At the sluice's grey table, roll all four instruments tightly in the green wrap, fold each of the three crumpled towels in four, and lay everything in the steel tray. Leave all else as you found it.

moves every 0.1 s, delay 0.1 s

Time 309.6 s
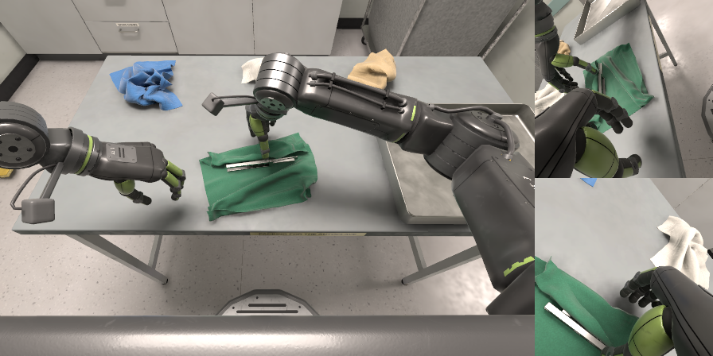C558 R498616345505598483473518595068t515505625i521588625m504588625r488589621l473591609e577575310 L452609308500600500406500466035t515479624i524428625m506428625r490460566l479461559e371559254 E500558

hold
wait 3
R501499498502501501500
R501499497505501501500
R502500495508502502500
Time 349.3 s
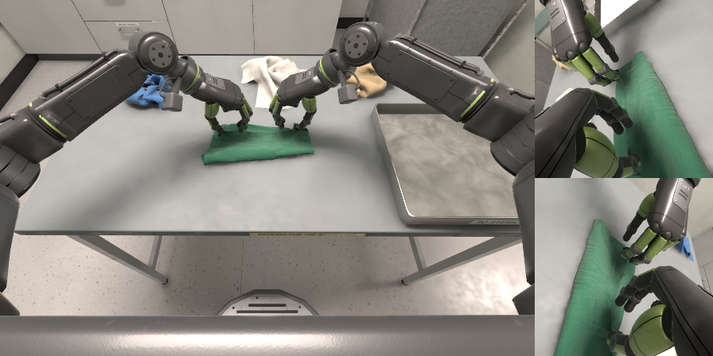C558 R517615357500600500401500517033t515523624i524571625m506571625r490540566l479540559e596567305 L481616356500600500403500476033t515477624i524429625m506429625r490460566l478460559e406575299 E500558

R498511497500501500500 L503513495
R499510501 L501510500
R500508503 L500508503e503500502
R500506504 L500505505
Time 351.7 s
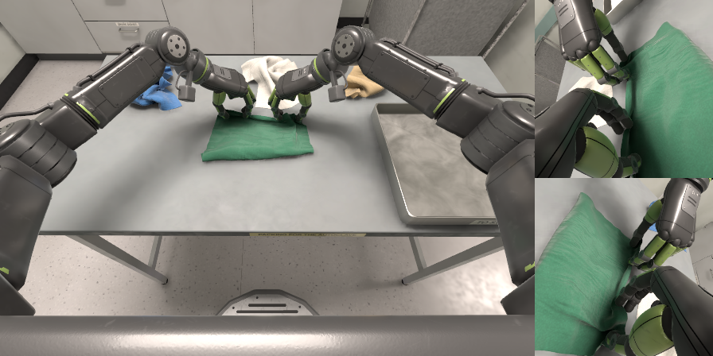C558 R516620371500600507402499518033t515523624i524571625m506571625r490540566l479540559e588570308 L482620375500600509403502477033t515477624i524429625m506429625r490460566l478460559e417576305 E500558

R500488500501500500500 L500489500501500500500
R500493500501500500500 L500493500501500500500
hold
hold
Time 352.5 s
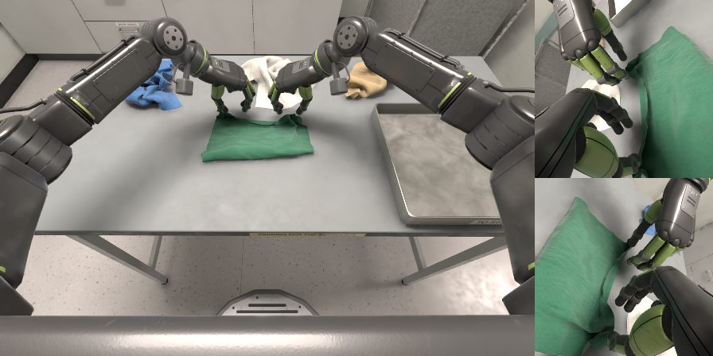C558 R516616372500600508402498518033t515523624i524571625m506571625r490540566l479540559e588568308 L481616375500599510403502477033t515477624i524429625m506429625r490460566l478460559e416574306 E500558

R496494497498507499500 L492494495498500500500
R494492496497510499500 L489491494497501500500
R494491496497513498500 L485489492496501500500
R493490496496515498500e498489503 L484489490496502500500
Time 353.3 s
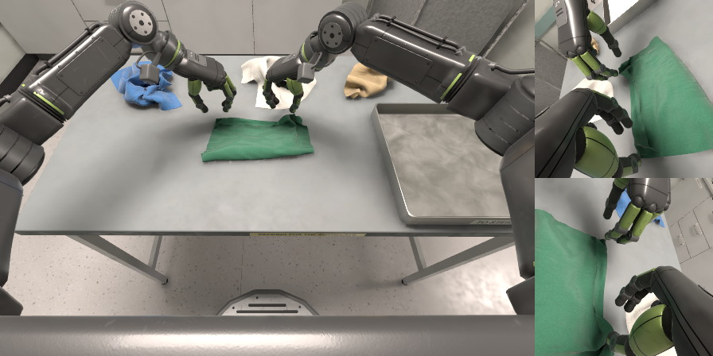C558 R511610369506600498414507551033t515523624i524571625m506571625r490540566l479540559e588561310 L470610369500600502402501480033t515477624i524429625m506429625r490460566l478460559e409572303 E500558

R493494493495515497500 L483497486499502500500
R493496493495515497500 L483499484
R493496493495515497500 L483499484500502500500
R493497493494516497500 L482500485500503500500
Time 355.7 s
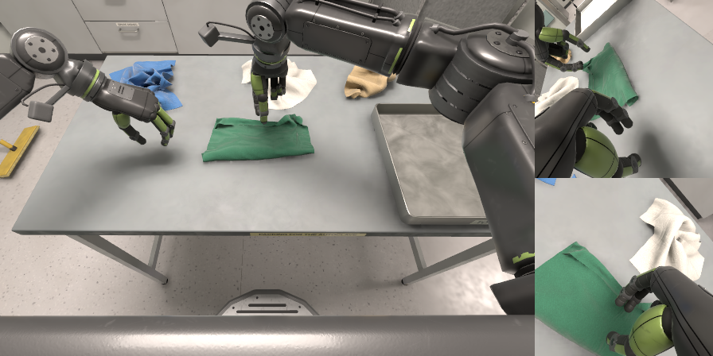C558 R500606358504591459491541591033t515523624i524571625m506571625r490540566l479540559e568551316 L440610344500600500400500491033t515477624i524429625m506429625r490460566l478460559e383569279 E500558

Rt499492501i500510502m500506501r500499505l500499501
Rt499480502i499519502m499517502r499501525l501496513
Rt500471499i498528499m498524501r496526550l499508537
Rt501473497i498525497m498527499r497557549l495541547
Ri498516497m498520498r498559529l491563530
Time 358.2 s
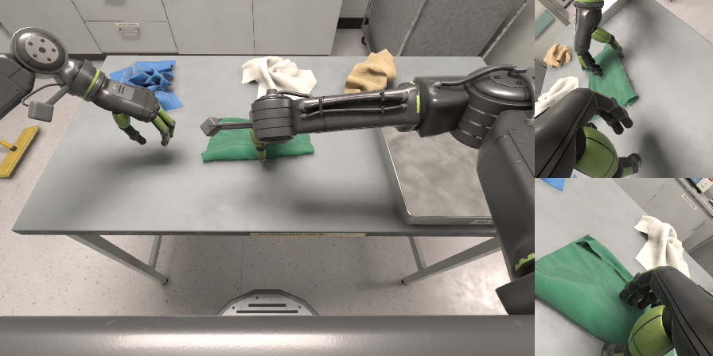C558 R498622347499600503490497599060t515509624i521584626m504584626r487585621l473587609e578560314 L440610344500600500400500491033t515477624i524429625m506429625r490460566l478460559e383569279 E500558

R501503499
R501502498
hold
hold
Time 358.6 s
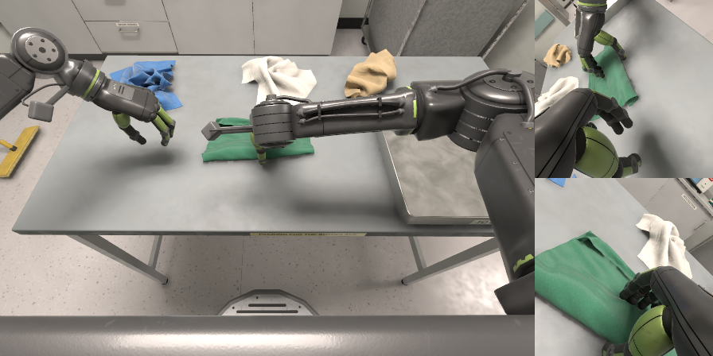C558 R499623347500600503490497599060t515509624i521584626m504585625r487585621l473587609e578561314 L440610344500600500400500491033t515477624i524429625m506429625r490460566l478460559e383569279 E500558

Rm500499500
hold
Rt500511500i500490500m500489500r500489500l500490500
Rt500512500i500489500m500488500r500488500l500488500
Rt500512500i500489500m500488500r500488500l500489500
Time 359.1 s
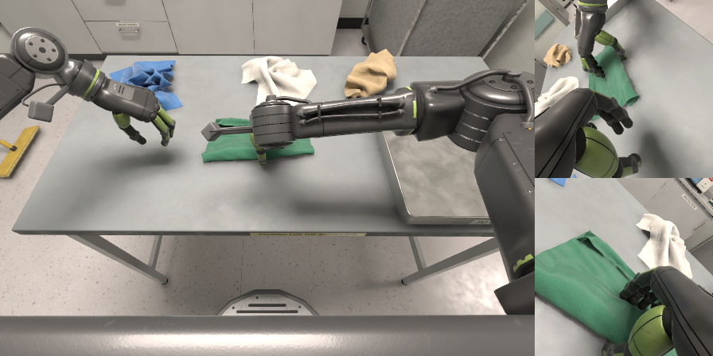C558 R499623347500600503490497599057t515511624i521583626m504583625r487583621l473584610e578561314 L440610344500600500400500491033t515477624i524429625m506429625r490460566l478460559e383569279 E500558

Rt500499500i500487500m500500499r500488500l500489500
Ri500486499r500488500l500489500
Ri500491499m500498499r501499500l500496500
Rt500513499i500497498m500495500r501497499l500502500
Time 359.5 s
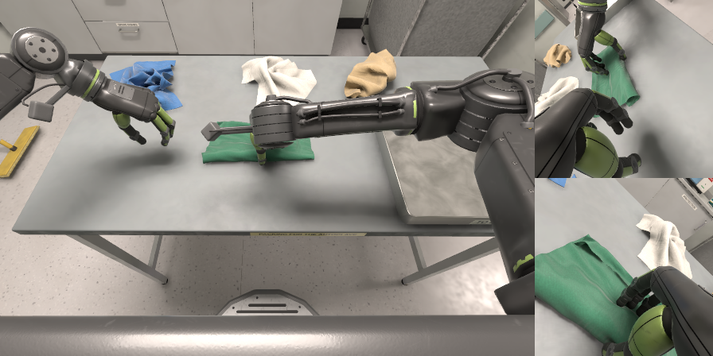C558 R498623347500600503490497599051t515508625i521569626m504578625r487571622l472568610e578561314 L440610344500600500400500491033t515477624i524429625m506429625r490460566l478460559e383569279 E500558

Rt501526497i500493497m500492499r501496499
Rt502534494i499488496m500492499r500495499
R501500500t502533493i499485496m500492498l500498500
Rt501527495i499487497m500493499r500496499 L501499500
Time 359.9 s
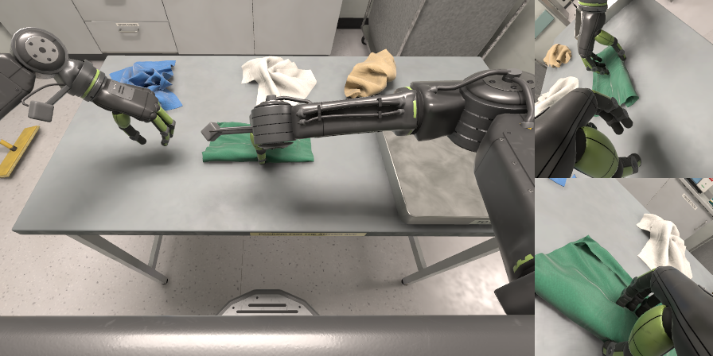C558 R498623347500600503490497599045t516512625i521569625m504574625r488571622l472570610e578561314 L440610344500600500400500491033t515477624i524429625m506429625r490460566l478460559e383569279 E500558

Rt501525496l500497500
Rt501527495i500486497m501492499l500498500
Rt501528494i500485496m501491498l500498500
R501501500t501530494i500484496
Rt501531494i499483496
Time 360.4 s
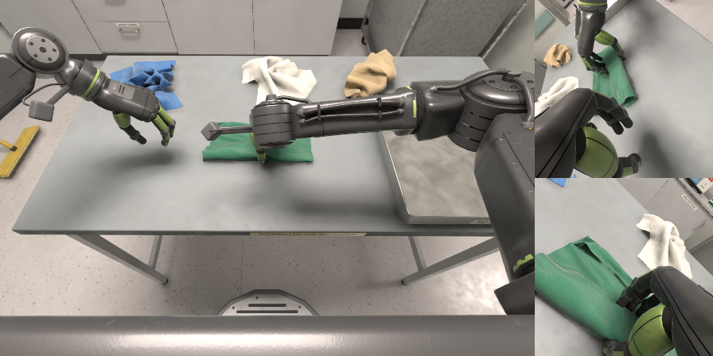C558 R498623347500600503490497599044t516512625i521569626m504573625r487570621l472566610e578561314 L440610344500600500400500491033t515477624i524429625m506429625r490460566l478460559e383569279 E500558

Rt501532493i499483495m500490498
R501501500t501534492i499482495l500499500
Rm500490498r500497499
R501501500
hold
Rt501535492i500481495m501489498l501499500
hold
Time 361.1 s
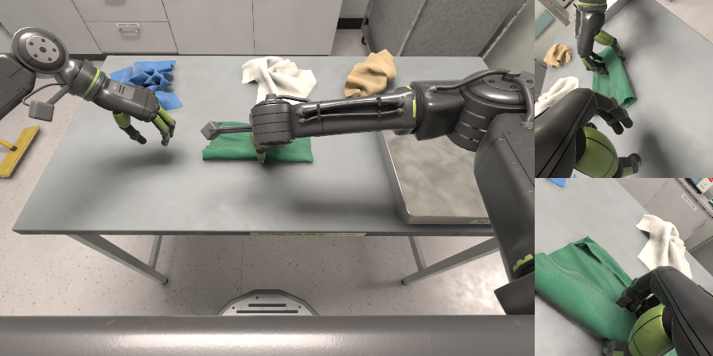C558 R498623348500600503490497599044t516512625i520569626m503573625r487569621l472565610e577561314 L440610344500600500400500491033t515477624i524429625m506429625r490460566l478460559e383569279 E500558

Rm501489497
Rt501536491i499480494m501488497l500499500
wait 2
R501500499500500500500m500488497
R501499499l500499500
R501497499501500500500e500495501
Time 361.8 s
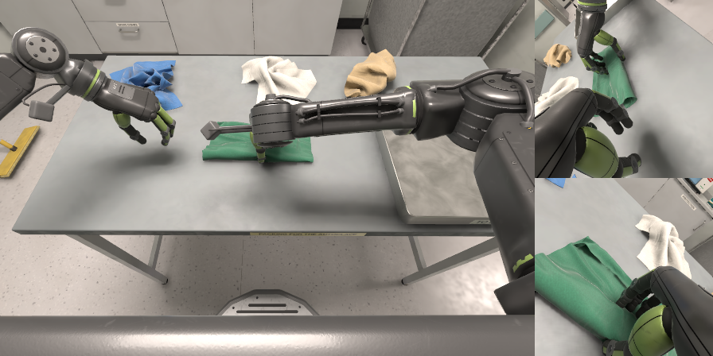C558 R498623348500600504490496599043t516512625i521569626m504573626r487568621l472563610e577561314 L440610344500600500400500491033t515477624i524429625m506429625r490460566l478460559e383569279 E500558

R501493499502500500500
R501490499502499501500r500498500
R502491499502499501500t502529492i500486495m501489497l500498500
R501490498503500500500i500490497m500494499l500495500
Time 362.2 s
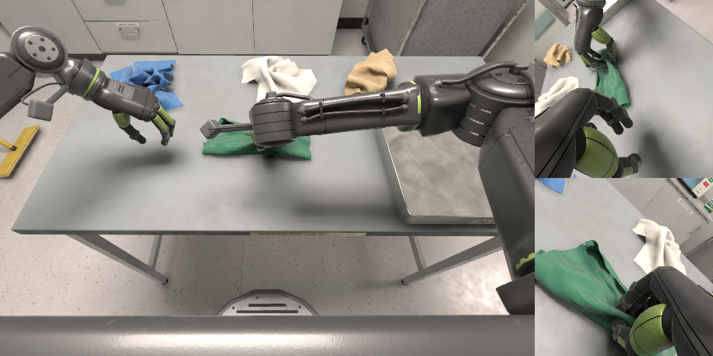C558 R498620347499600506489494599005t517538620i520554622m504562623r487567620l472563610e578559314 L440610344500600500400500491033t515477624i524429625m506429625r490460566l478460559e383569279 E500558

R501488499503500500500t500508498i500491498m500496500r500499500
R501488499503499501500t500501501i500494500m500499502r500500501l500495500
R501489498503499501500t500500501m500499501l500496500
R501490498502500500500t500503500i499493499m500498501l500496500
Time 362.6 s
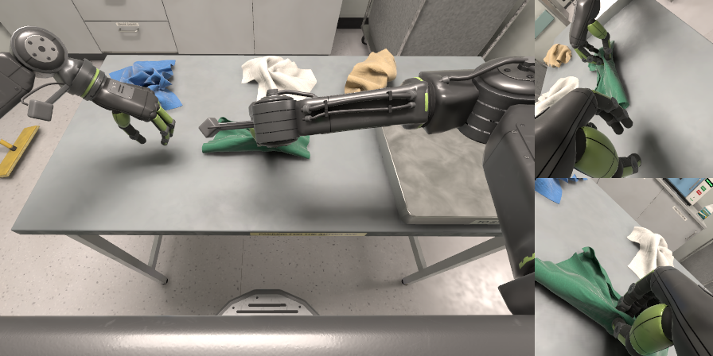C558 R499616347498599511488489599002t516539621i521553624m504557624r487566621l472557610e579557314 L440610344500600500400500491033t515477624i524429625m506429625r490460566l478460559e383569279 E500558

R501491498502500500500i499493498m500497500r500499500l500496500
R501493498t500503499
R501495499501500500500t500502500i500495499l501497500
R501497499501500500500t500501500i500496499
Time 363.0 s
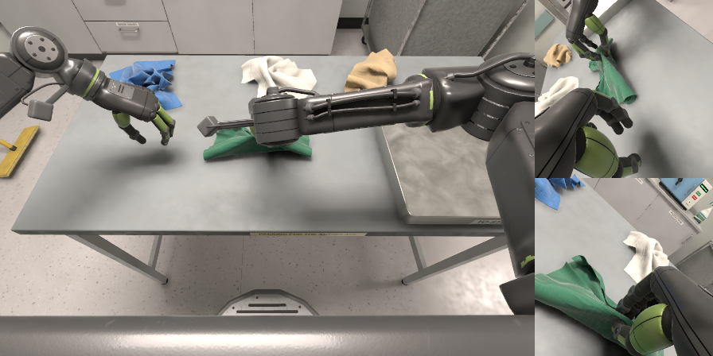C558 R499613347499599513488487598001t516537622i520551625m504555624r487565621l472552610e579556314 L440610344500600500400500491033t515477624i524429625m506429625r490460566l478460559e383569279 E500558

Rt500499501i500497500m500500501
Rl500499499
Rt500499501l500499500
Rm500499500l500498500
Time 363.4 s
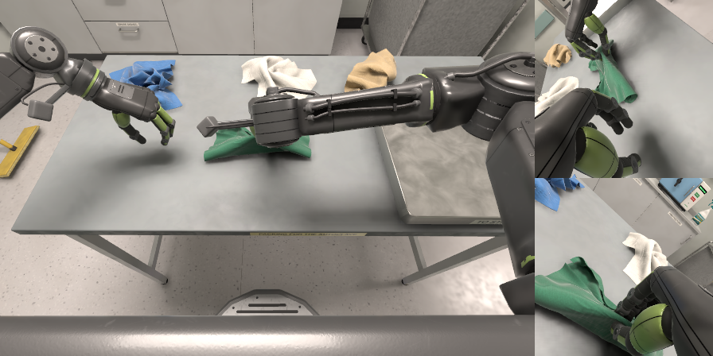C558 R498613347499599514488486598002t515535623i521550625m504555625r487565621l473550609e579556314 L440610344500600500400500491033t515477624i524429625m506429625r490460566l478460559e383569279 E500558

hold
R501499500
Rm500499500
R501499500
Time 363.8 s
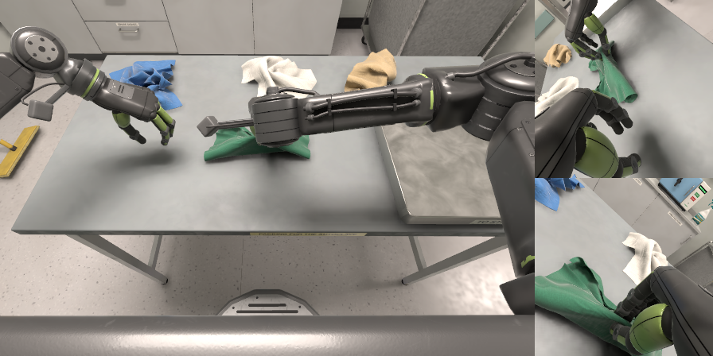C558 R499613347499599514488486598003t515534624i521549625m504554625r487565621l473549609e579556314 L440610344500600500400500491033t515477624i524429625m506429625r490460566l478460559e383569279 E500558

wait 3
Rt500508498i500495499m500498500r500499500
Rt502519493i499489496m500495498r500498499
Rt503530486i498483492m500492496r500496499
Rt504533484i498481490m500491495
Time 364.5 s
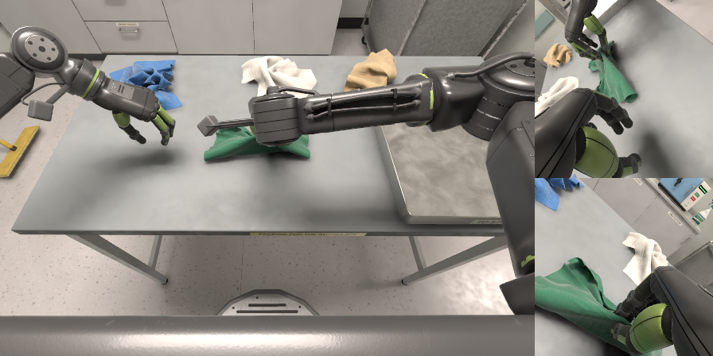C558 R499613347499599514488486598000t515536624i521548625m504552625r487564621l473548609e579556314 L440610344500600500400500491033t515477624i524429625m506429625r490460566l478460559e383569279 E500558

Rm501492496
Ri497480490r500498500
hold
Rt505530485r500498500
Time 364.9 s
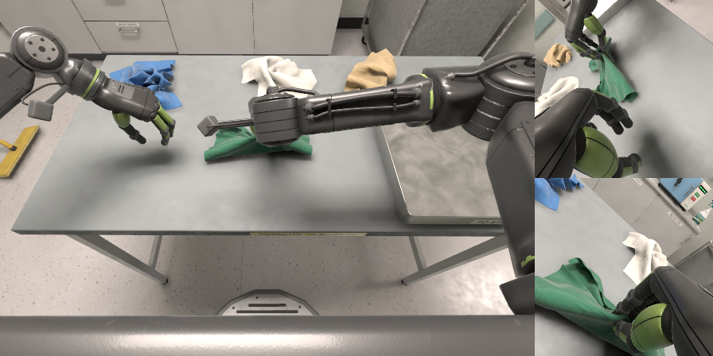C558 R499613347499599514488486598000t514539623i521549625m504550624r487561620l473548609e579556314 L440610344500600500400500491033t515477624i524429625m506429625r490460566l478460559e383569279 E500558

Rm500491496r500498500
R501498499
R501497499r500498500
R501494499t505531485
R501491499499499500500r500498500
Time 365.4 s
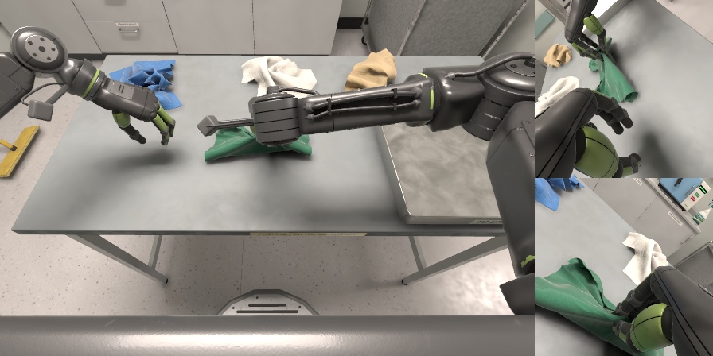C558 R499613347499599514488486598000t514539623i521549625m504550624r487558620l473548609e579556314 L440610344500600500400500491033t515477624i524429625m506429625r490460566l478460559e383569279 E500558

R502488499
R502487499499499500500t505531484r501498500e502490500
R501486499499499500500e502490500
R500485499499499500500r500498500e502491500
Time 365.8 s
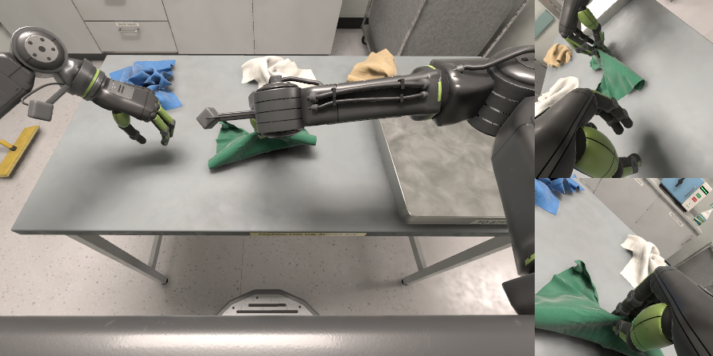C558 R499609347499599512487488598000t514539623i521549625m504550624r488556620l473548609e580553314 L440610344500600500400500491033t515477624i524429625m506429625r490460566l478460559e383569279 E500558

R501485499499499500500e502491500
R501485499499499500500r500498499
R501484499499499500500
R501484499499498500500
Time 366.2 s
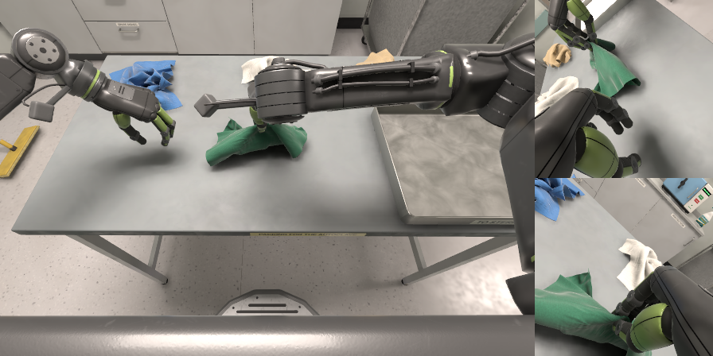C558 R499603347498599510485489598000t514539623i521549625m504550624r488554620l473548609e581549313 L440610344500600500400500491033t515477624i524429625m506429625r490460566l478460559e383569279 E500558

R502486499
R502488499499499500500
R501490499
R501493499
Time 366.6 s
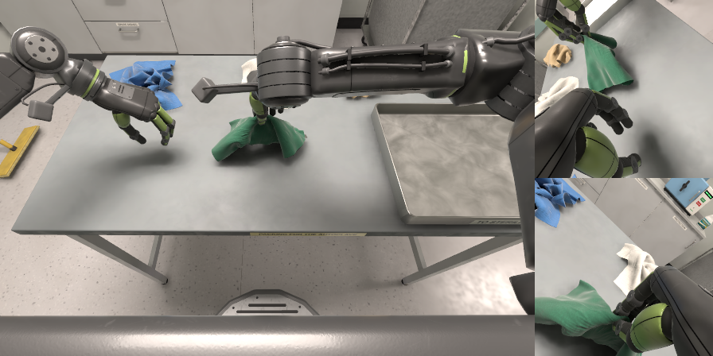C558 R499598347498600509483491598000t514539623i521549625m504550624r488553620l473548609e582547313 L440610344500600500400500491033t515477624i524429625m506429625r490460566l478460559e383569279 E500558

R501495499
hold
hold
R501499499
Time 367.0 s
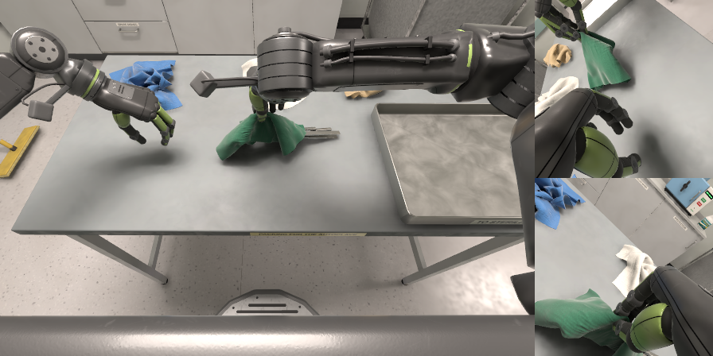C558 R499596347498600509483491598000t514539623i521549625m504550624r488553620l473548609e582546313 L440610344500600500400500491033t515477624i524429625m506429625r490460566l478460559e383569279 E500558

hold
hold
hold
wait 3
R500500499 L500498498
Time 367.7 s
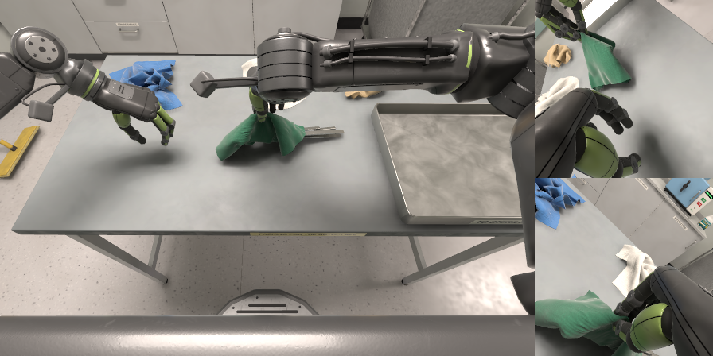C558 R499596347499600509483491598000t514539623i521549625m504550624r488553620l473548609e582546313 L440610344500600500400500491033t515477624i524429625m506429625r490460566l478460559e383569279 E500558

R500501500 L500497496500499500500
R499503500499501500500 L498496493500497500500
R498505501499502500500 L497495491500496500500
R497508501499502500500 L496494490500495500500
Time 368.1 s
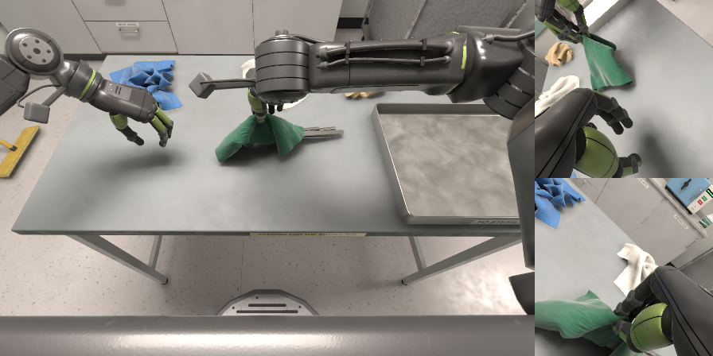C558 R498598348499600508484492598000t514539623i521549625m504550624r488553620l473548609e581546313 L439609342500600500401500488033t515477624i524429625m506429625r490460566l478460559e382568277 E500558

R497509501499502500500 L495493488500495500500
R497509501499502500500 L495493488500495500500
R497509501499502500500 L496493488500494500500
R497509501499502500500e492502502 L496493489500495500500
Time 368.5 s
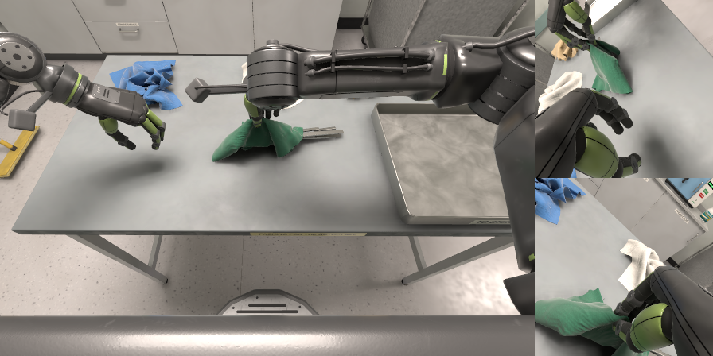C558 R497602348499600506487494599000t514539623i521549625m504550624r488553620l473548609e578549314 L436607338501600500402500481033t515477624i524429625m506429625r490460566l478460559e379566272 E500558

R497507501499502500500 L497494490500496500500
R498504501 L498496493500497500500
R500502500500501500500 L499497495500498501500
R501500500 L500498498
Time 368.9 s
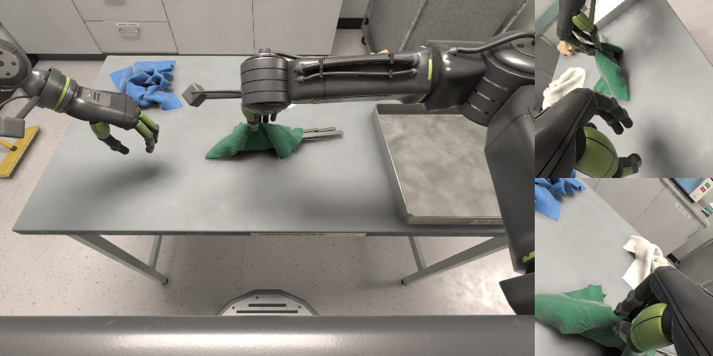C558 R495606349499600505489495599000t514539623i521549625m504550624r488553620l473548609e576550315 L435605334500600500403500475033t515477624i524429625m506429625r490460566l478460559e376564267 E500558

hold
hold
hold
B500504500
B500514500
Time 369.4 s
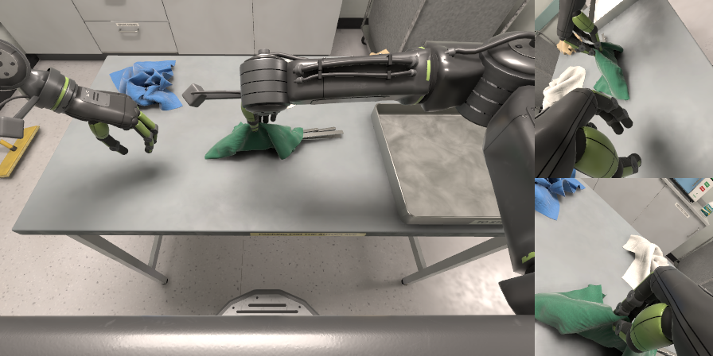C558 R495606349499600505490495599000t514539623i521549625m504550624r488553620l473548609e576551315 L435605334500600500403500475033t515477624i524429625m506429625r490460566l478460559e376564266 E500558

B501527499
B501539498
B501545498
B501545499
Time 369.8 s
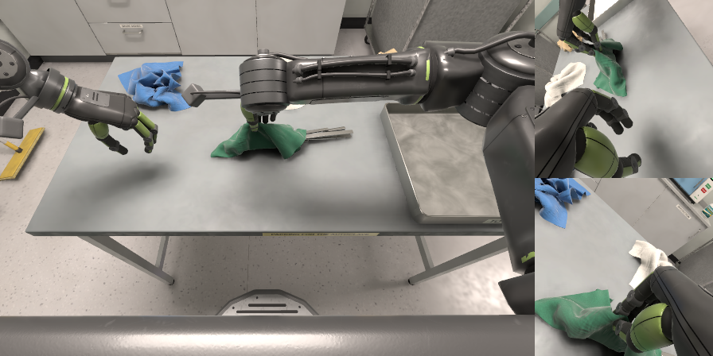C558 R494606350499600505490495599000t514539623i521549625m504550624r488553620l473548609e573551315 L434605334499600500403499475033t515477624i524429625m506429625r490460566l478460559e374564266 E500558

B501539499
B500527499
B500512499
hold
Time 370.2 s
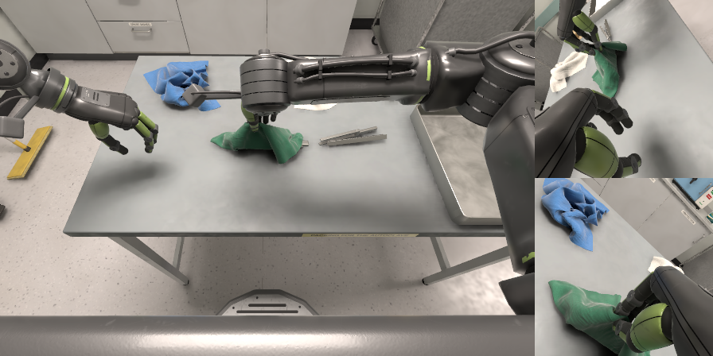C558 R496606349500600505490495599000t514539623i521549625m504550624r488553620l473548609e578551315 L436606334500600500403500475033t515477624i524429625m506429625r490460566l478460559e378564266 E500558

hold
hold
hold
hold
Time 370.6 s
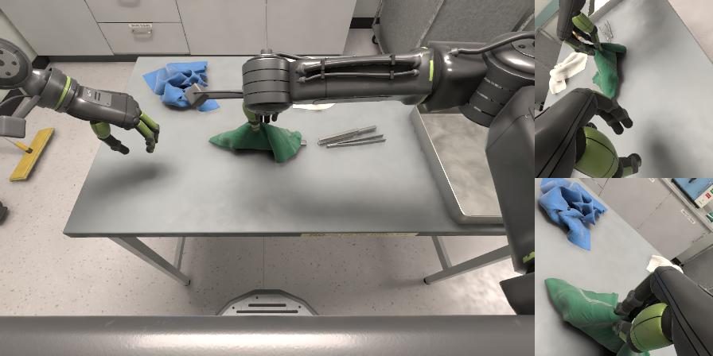C558 R495606350499600505490495599000t514539623i521549625m504550624r488553620l473548609e575551315 L435605334499600500403499475033t515477624i524429625m506429625r490460566l478460559e375564266 E500558

hold
hold
hold
hold
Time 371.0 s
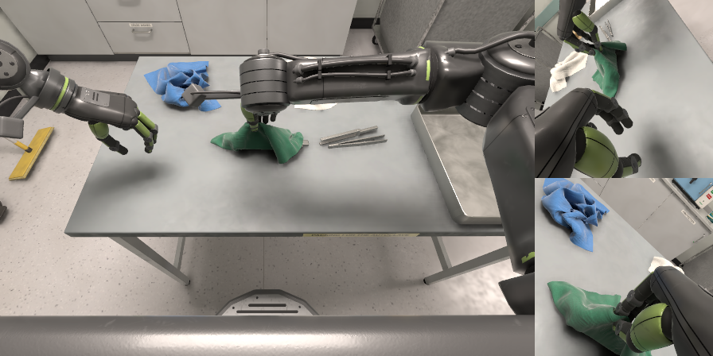C558 R495606349500600505490495599000t514539623i521549625m504550624r488553620l473548609e576551315 L435605334500600500403500475033t515477624i524429625m506429625r490460566l478460559e376564266 E500558

R501500498
R500502497
R500505495500501500500
R501507494
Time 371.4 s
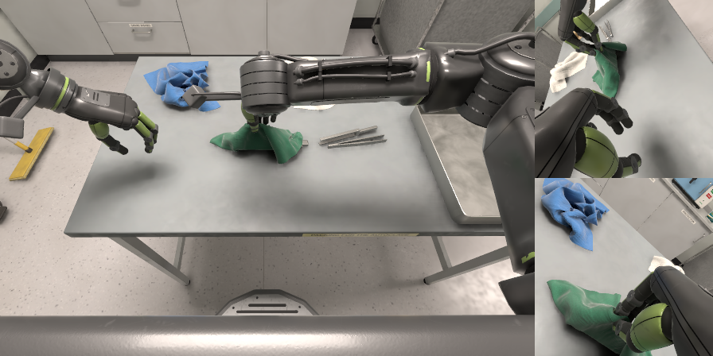C558 R495606349499600505490495599000t514539623i521549625m504550624r488553620l473548609e575551315 L435605334500600500403500475033t515477624i524429625m506429625r490460566l478460559e376564266 E500558

R501510492500501500500
R502512491500502500500
R501512491
R501511491500501500500
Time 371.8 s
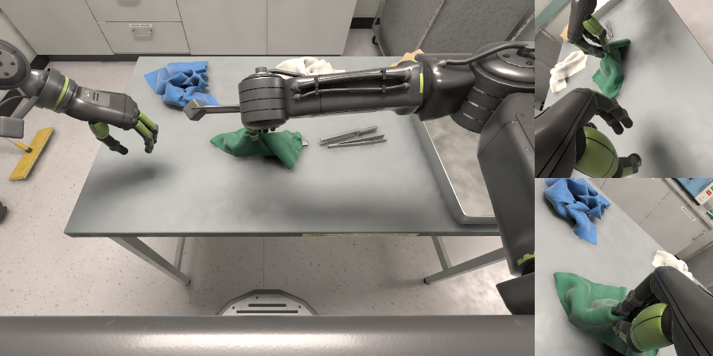C558 R495611346500600505492495600000t514539623i521549625m504550624r488553620l473548609e575554315 L435605334500600500403500475033t515477624i524429625m506429625r490460566l478460559e376564266 E500558

R501512490500502500500t505528486i497481490m500492496r500500501
R501512490t503521491i498485493m500494497r500501501
R501511490500501500500t502514495i498489495m500496498r500502501
R501511490500501500500m501496499r500501500
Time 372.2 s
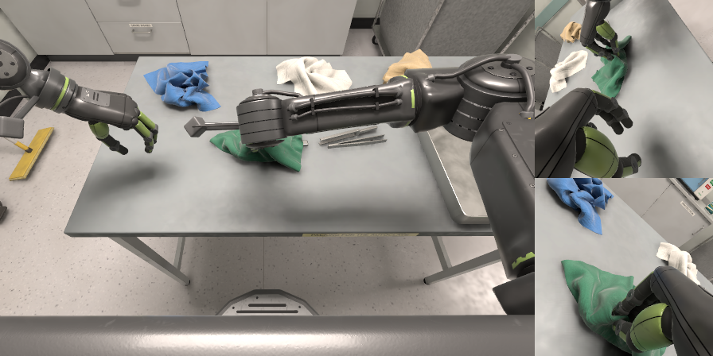C558 R495616342500600505494495600000t514539623i522550625m503550624r488554620l473548609e574558315 L435605334500600500403500475033t515477624i524429625m506429625r490460566l478460559e376564266 E500558

R501509491e496504500
R501508492500501500500e496503500
R501505494e497503500
R501503495
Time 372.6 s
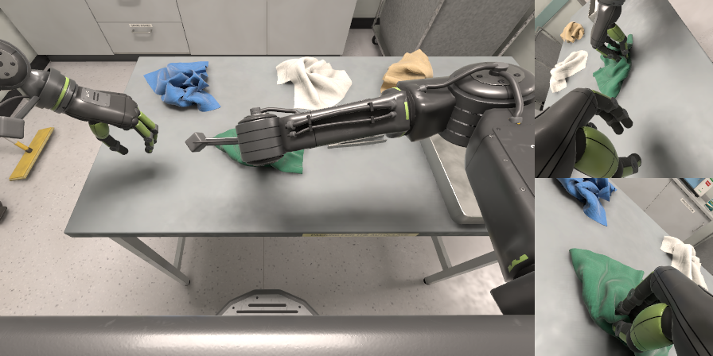C558 R495621339500600505496495600000t514539623i520550625m504550625r488554620l473548609e573560315 L435605334500600500403500475033t515477624i524429625m506429625r490460566l478460559e376564266 E500558

R501501497
hold
hold
hold
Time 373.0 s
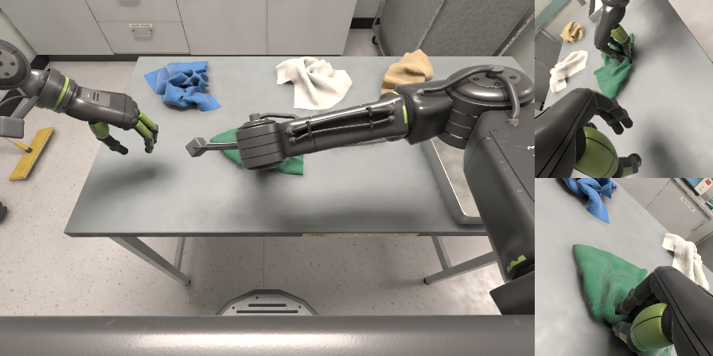C558 R495622338500600505496495600000t514539623i520550625m504550625r488554620l473548609e573561315 L435605334500600500403500475033t515477624i524429625m506429625r490460566l478460559e376564266 E500558

Rt503514495r500501500
R500498500t502507497i500495498m500502499r499505501l498506501
R501497500t502493501i501511501m500513501r499511501l497517501
R501497499t501482501i500520501m500522501r500516501l499525501
Rt501480501i500523499m500517500r500511500l501521499
R501498499i500516499m500513499r500510500
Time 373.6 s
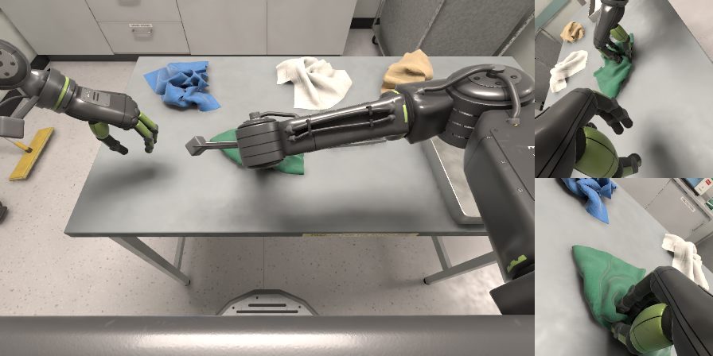C558 R495622338500600505496495600012t515533624i521559626m504561626r487565621l470564611e573561315 L435605334500600500403500475033t515477624i524429625m506429625r490460566l478460559e376564266 E500558

Rt500494500i500510499m500506500l502505499
R501498500i500506500
hold
R501498499i500501500
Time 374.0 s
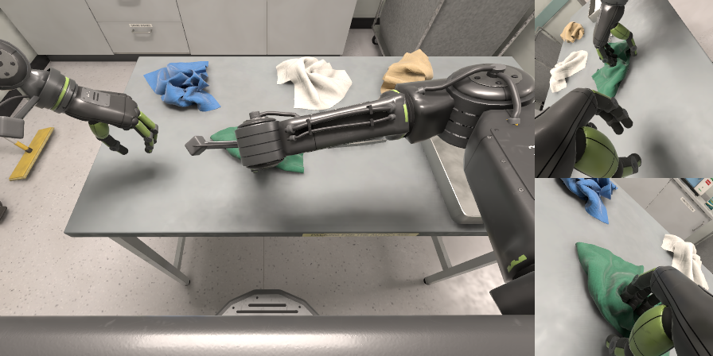C558 R495621338500600505496495600041t515519624i521576625m504574625r487574621l473576610e573560315 L435605334500600500403500475033t515477624i524429625m506429625r490460566l478460559e376564266 E500558

Ri500498500
hold
Ri500498500
R501497499 L502499500
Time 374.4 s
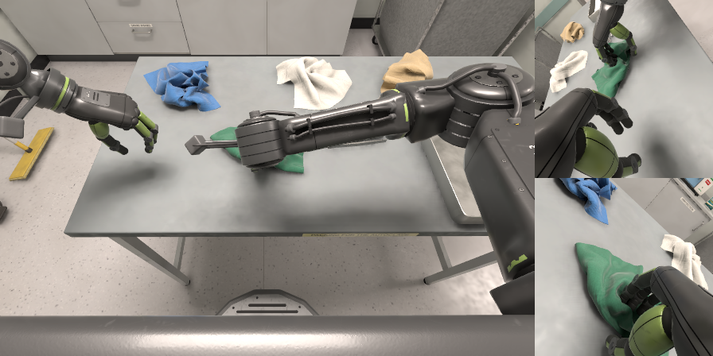C558 R495621338500600505496495600041t515519624i521575625m504574626r487575621l473577610e573560315 L435605334500600500403500475033t515477624i524429625m506429625r490460566l478460559e376564266 E500558

R501494499 L503499501500499500500
R500489499 L506499503500498500500
R501484499 L508499504500498500500
R502481500 L510499506500497500500
